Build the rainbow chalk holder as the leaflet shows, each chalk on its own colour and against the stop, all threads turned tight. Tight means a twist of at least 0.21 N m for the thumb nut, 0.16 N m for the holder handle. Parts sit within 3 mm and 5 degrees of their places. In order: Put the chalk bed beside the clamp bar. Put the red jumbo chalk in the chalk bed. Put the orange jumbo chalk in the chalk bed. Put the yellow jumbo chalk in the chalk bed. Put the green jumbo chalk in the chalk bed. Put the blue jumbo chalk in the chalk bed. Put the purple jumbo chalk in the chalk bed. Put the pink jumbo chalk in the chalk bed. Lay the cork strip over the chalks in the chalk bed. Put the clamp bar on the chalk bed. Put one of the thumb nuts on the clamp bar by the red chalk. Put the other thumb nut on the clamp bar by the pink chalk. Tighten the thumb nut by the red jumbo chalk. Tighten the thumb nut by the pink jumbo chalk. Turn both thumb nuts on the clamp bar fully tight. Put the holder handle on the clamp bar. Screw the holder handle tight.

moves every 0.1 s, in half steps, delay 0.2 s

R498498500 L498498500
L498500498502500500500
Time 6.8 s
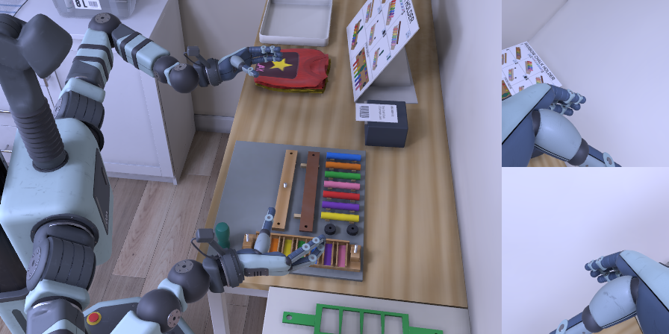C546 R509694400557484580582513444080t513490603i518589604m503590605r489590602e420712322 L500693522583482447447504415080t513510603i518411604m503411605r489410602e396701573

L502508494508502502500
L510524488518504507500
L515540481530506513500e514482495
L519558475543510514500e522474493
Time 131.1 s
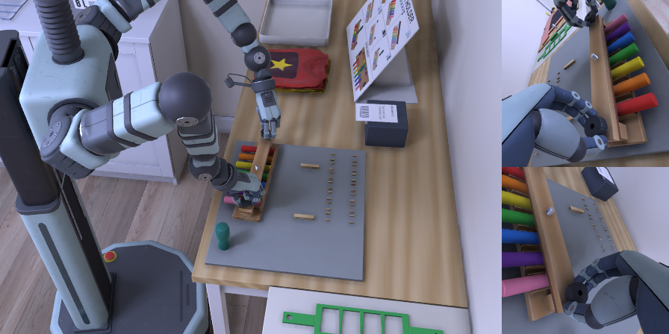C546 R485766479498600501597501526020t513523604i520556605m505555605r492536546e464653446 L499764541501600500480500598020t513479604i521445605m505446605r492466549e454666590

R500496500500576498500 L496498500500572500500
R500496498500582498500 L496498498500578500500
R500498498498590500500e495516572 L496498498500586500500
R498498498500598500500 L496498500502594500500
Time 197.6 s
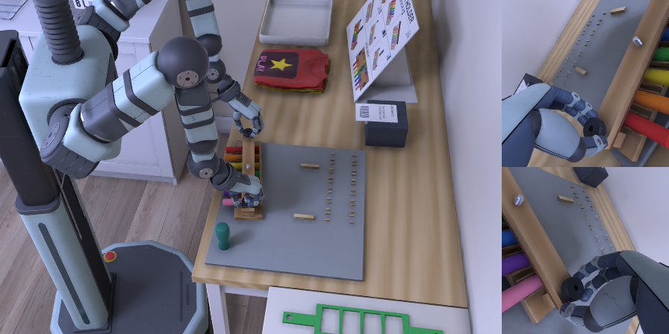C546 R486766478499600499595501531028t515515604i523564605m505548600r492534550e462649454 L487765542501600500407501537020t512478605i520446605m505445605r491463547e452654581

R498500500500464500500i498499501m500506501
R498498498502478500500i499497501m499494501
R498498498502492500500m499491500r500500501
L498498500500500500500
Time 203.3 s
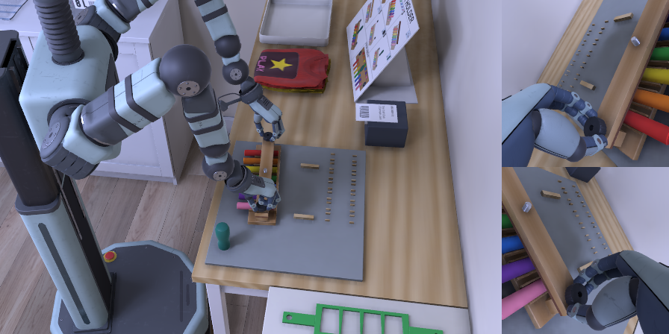C546 R494766476500600500598500518018t508523604i520554605m504554604r491537547e462650456 L500765538501600500412501547020t513478604i520445605m505445605r491463547e454657578

hold
R498500502500510500500t515533484
R498500502500514500500
R498498502500510500500
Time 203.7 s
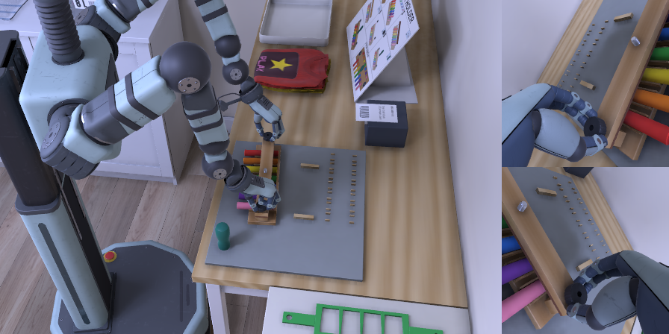C546 R494766476500600500599500514019t508523604i519555605m506554604r491537547e462650458 L500765538501600500412501547020t513478604i520445605m505445605r491463547e454657578

hold
Rt516533484i498482493m499486494
hold
Rt516532485i498483493m499487494 Lt503486496i499507498m500507497
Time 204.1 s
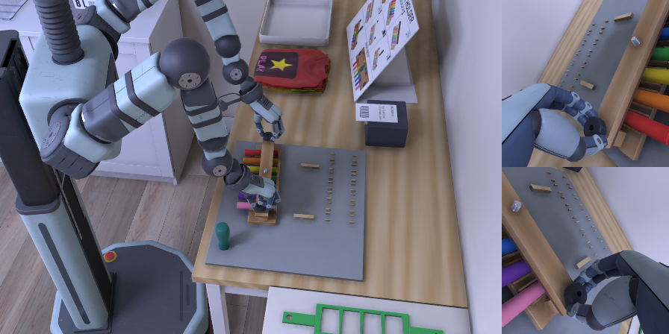C546 R494766476500600500599500511019t509523604i519555605m506554605r491537547e462650460 L500765538501600500412501547020t513478604i520445605m505445605r491463547e454657578

R498498502500490500500t516529487i497484494m499489495 L500498498500502500500t501495499i500502499m500502499
R498498502500480500500t515527489i497485495 Lt500501500i500499500m500499500
R500498500502474500500t514526489m499491496 L500500498500494500500
R500498500502474500500t512525490i498485495 L498500498500482500500i500499500m500499500
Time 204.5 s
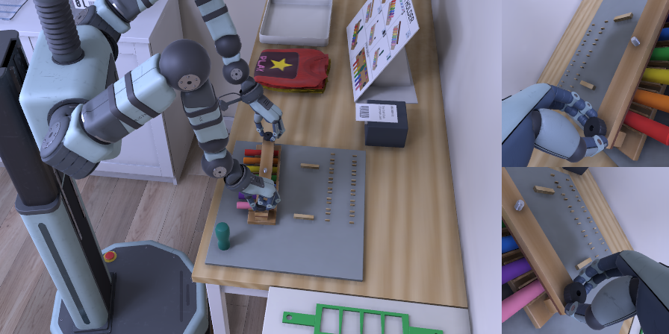C546 R494766476499600499598501518019t512522604i519555605m505553604r491537547e462650456 L501765538501600500412501547022t512480605i520445605m505444605r491463547e455657578

Rt505523491i498486495m500492497 L498500500500454500500t501500500i500498500m500499500
R498498500500496500500t500522492m500493497 L498498500500428500500t501502500i500497500m500497500
Rt499522493m500494498 L498498500500418500500t501505500i500494500m500493500r500501502
Rt498521493i499487496 L500498500500422500500t500504500r500502505
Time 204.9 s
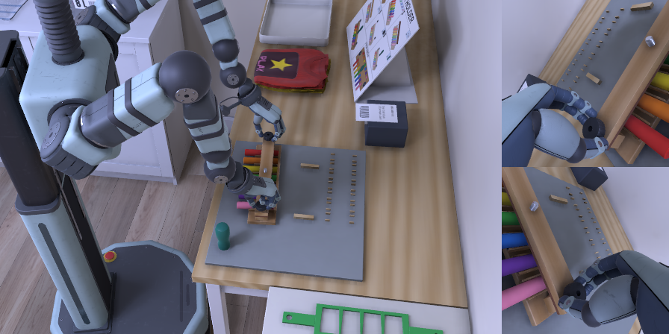C546 R494766476499600500595500530018t521523604i518555605m504553604r491537547e462650450 L501765538500600499401500517026t513481605i520443605m505442605r491463547e456656570

L500498500500454498500t500502500m500497500r500502505
Rt498521493 L498498502500490498500r500501505
Rt497521493 Lm500501500r500501504
Rt496514496i499490497m501497499
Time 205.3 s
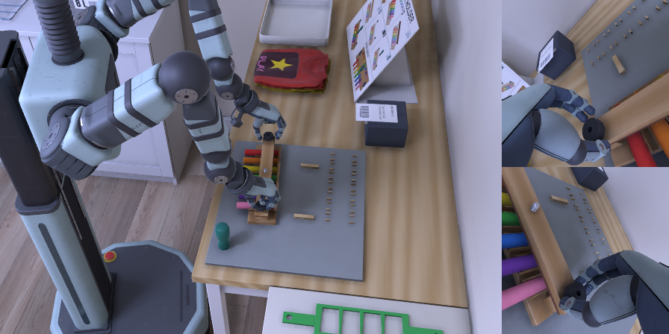C546 R494766476499600500595500530019t520523604i519555605m504553605r491537547e462650451 L501765537501600499402500482035t513484605i520438605m505437605r492466552e457656560

Rt496514496
Rt496515496 Lr500500501
Rt495518495i499489497m501494498
Rt495520493i499488496m500493497
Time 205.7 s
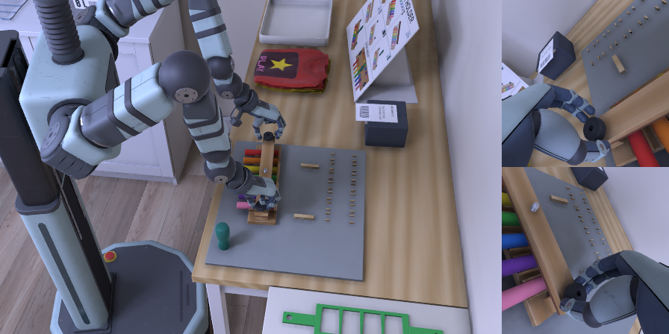C546 R494766476499600500595500530020t518522605i519555605m505554605r491537547e462650451 L501765538501600499401500483034t513484605i520438605m505437605r492466555e457656560

Rt495521493 L498500502500500502500t500498500i500502500m500502500
Lt500494500i500505500m500505500
Rt495521493 Lm500505500
Lt500495500i500505500m500505500
Rt494521493 Lt500499500i500505500m500505500
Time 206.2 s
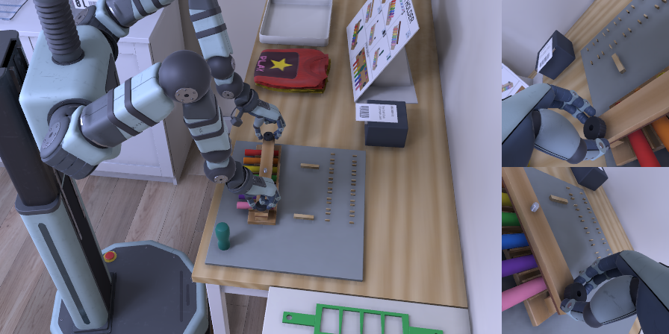C546 R494766476499600500595501530019t517522604i519555605m504554605r491537547e462650451 L501765538500600499401499483026t513480605i520442605m505441605r492466555e457656560

Li500505500m500505500
Rt493521493m501493497 Lt500492498i499503499m500503499
Lt502478493i498507497m500507496r500500498
Lt504467487i498513495m499512494
Rt493520493i499488496 Lt504466485i498515494m499514493r500500497
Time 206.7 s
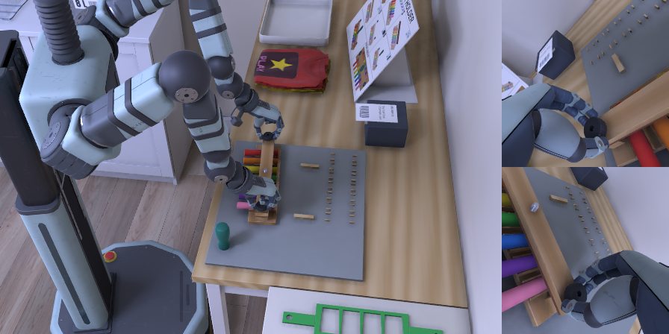C546 R494766476499600500595501530020t516522604i519555605m505554605r491537547e462650451 L501765538499600499401499483021t512479604i520445605m505445605r492466555e457656560

L500498500500502500500i498516494m499515493
Rt492520492 L500500502500510500500r500500498
R498498500 L498500502500518498500i497515495r500500498
L498500502500522498500r500500498e501504528
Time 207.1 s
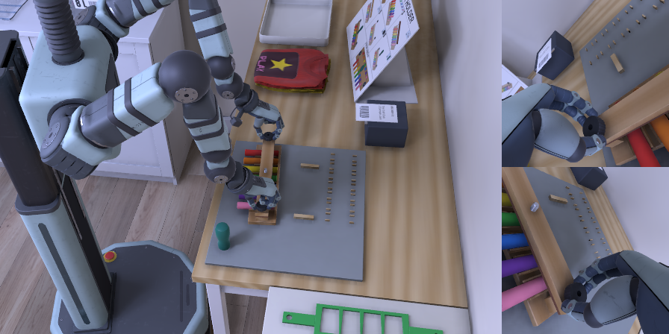C546 R494766476499600500596500530020t516523604i520556605m505554605r491537547e462650451 L501766538499600499401499487019t512477604i521446605m504445605r492466552e457656561

L500500502500522500500
Rt492520493 L500500500500514500500t503469486i497516494r500499498
hold
hold
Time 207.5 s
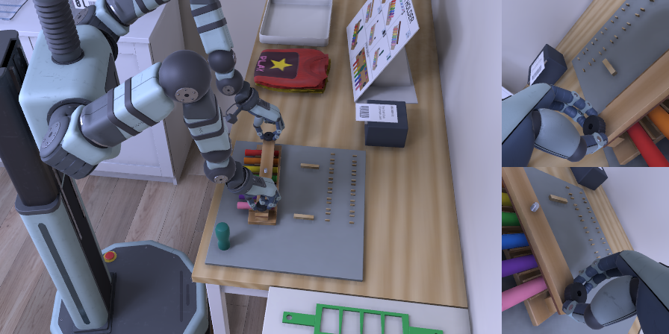C546 R494766476499600500596501530020t514522604i520555605m505555605r491537547e463650451 L501766538500600499400500500018t515477604i521445605m504446604r492466550e457656566

L498500500500510500500t501468486m501514494r500499498
L498500500500518500500
L498500500500514500500
Lt499468486r500499499
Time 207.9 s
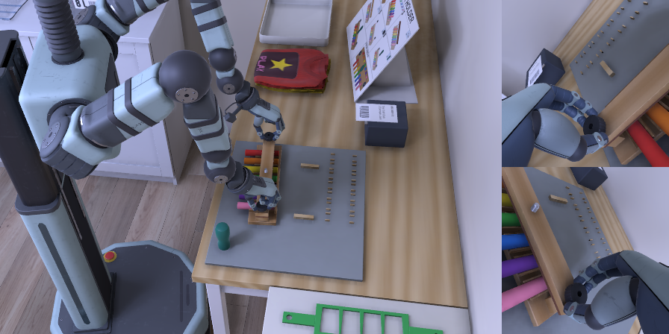C546 R494766476499600500596501530020t512522604i520555605m505555605r491537547e462650451 L501766538500600499400500507018t516477604i521445605m505446604r492465547e456656568

hold
hold
L498500498500510500500t497469486
L498500498500518500500
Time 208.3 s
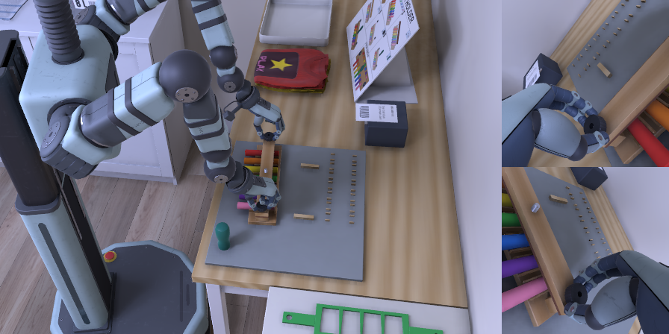C546 R494766476499600500596501530020t511522604i520555605m505555605r491537547e462650451 L501766538500600499400500509018t517477604i521445605m505446604r491464547e456656569

L498500498500514500500
hold
Lt495468485m500512494
Rt498520493
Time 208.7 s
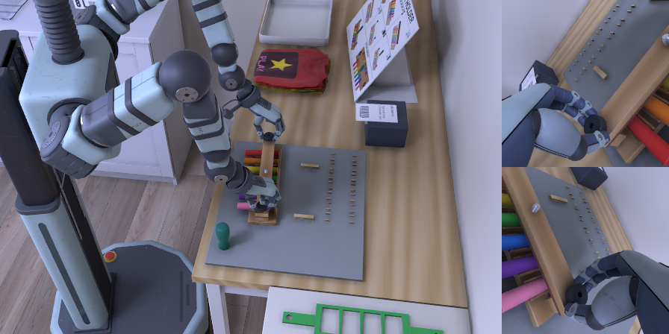C546 R494766476499600500596501530020t511522604i520555605m505555605r491537547e462650451 L501766538500600499402500517018t517477604i521445605m505447604r491464547e456656571

L498500498500504500500
L498500498500510500500t494469486
L496500498500516500500
L496500496500514500500
hold
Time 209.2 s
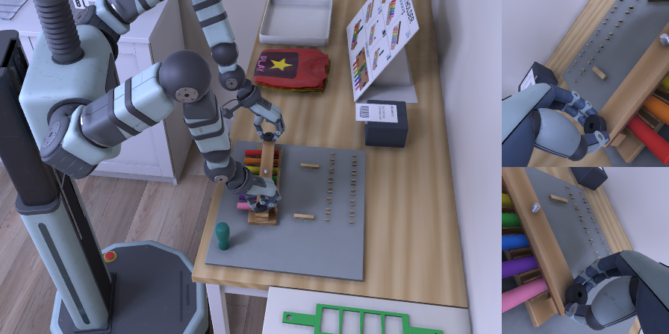C546 R494766476499600500595501530020t511522604i520555605m505555605r491537547e462650451 L501766538500600500402500521018t517477604i521445605m505447604r491464547e456656572

Lt492469485m499512495
hold
Rt499516496i499492498m500493498 Lt498476491i498513496m500509496
R500498502500494500500t499505499i500497499m500498499 L498498500500498500500t498492498i499504499m501503499
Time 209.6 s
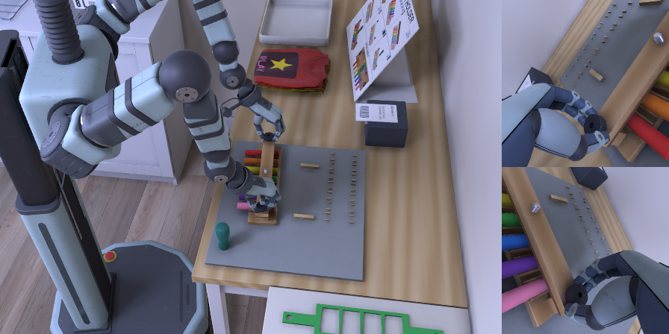C546 R494766476499600500596501530020t511522604i520555605m505555605r491537547e462650451 L501766538500600500403500525018t517476604i521444605m504447604r491464547e456656573

R500500502500490500500t500499500i500501500m500501500 L498498500500492500500t501501500i500499500m501500500
R500498502500480500500 L498498498500484500500m501499500
R498498500500474500500i500502500m500501500 L498496498500476498500t499501500
R500498498500482498500t499501500i500502500m500501500 L498496498500482498500t499501500i500499500m501499500
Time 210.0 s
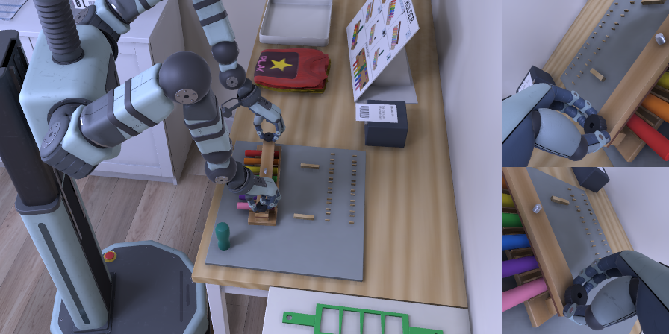C546 R494766476499600500594501535023t511519605i520555605m505556605r491537547e463650448 L501766538500600500402500521021t518478604i521442605m504445605r491464547e456656571

Rt499498500i500503500m500503500 Lt499503500i500497500m501498500
Rt500494499i500507500m500507499r500499502 Lt498507500i500494500m500493500r500501502
Rm500506500r500498505 Lt497507500i499495500m500491500r500502505
Rt501497500r500498505 Lt496504500m500494500r500502506
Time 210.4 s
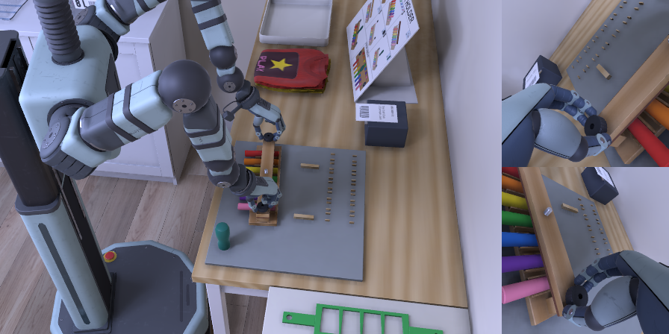C546 R495766476500600500590500545028t511518605i520558605m505559605r491536547e463651445 L501765538500600499401500511026t517481604i521440605m506443605r491464547e456655569

Rt501500500r500499505 Lt497501500m500498500r500501505
R496500500r500499504 Lt498499500r500500504
R496500500500500502500t501501500
R496500500 Lr500500502
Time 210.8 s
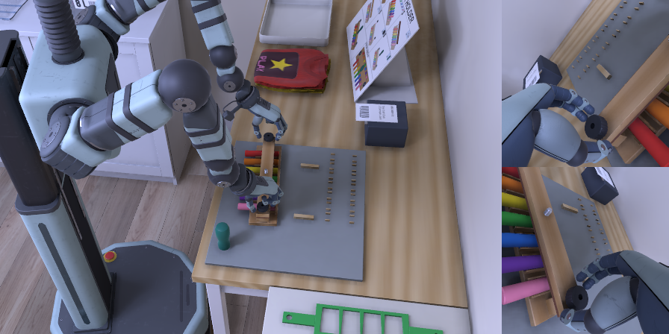C546 R495766476500600500590500544036t512514604i520563605m505563605r491534553e463651445 L501765538500600499401500511037t513486604i520436605m505436605r492466553e456655569

Rr500500501
hold
hold
R498472500500498500500 L498472500
R496448498500494500500t500498500i500502500m500502500 L498444504
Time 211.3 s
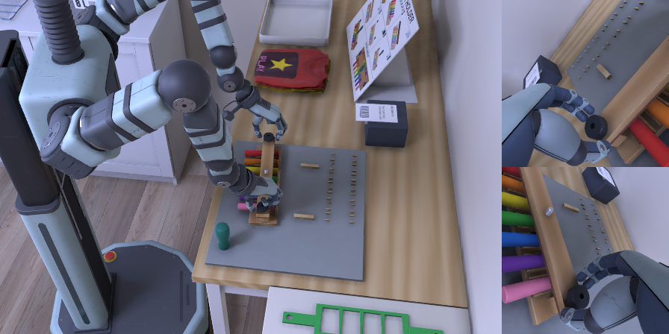C546 R494766476499600500590501544036t513515604i520563605m505563605r491534555e463651445 L501765538500600499401500511036t513485604i520436605m505436605r492466556e456655569

R486452493500474498500t500496500i500504500m500504500 L493428518506508498500
R477474487500454500500 L489430536512516496500e453454540
R477490485502444500500 L488452560518528491500e454470564
R481496485502442500500 L485478585524540487500e459488580
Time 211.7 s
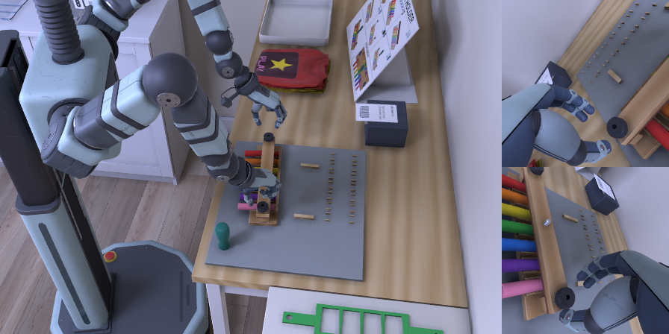C546 R492758474499600500580501560042t512512604i520567605m505567605r491534555e456645438 L500752542502600504401502517036t513485604i520436605m505436605r492466556e448645573

R481498485500442500500 L484490597525544485500e455498590
R477498487498442500500 L482490601525546485500e449506594
R475498485500440500500 L480490601527546483500
R475498483500442500500 L480490597527546483500
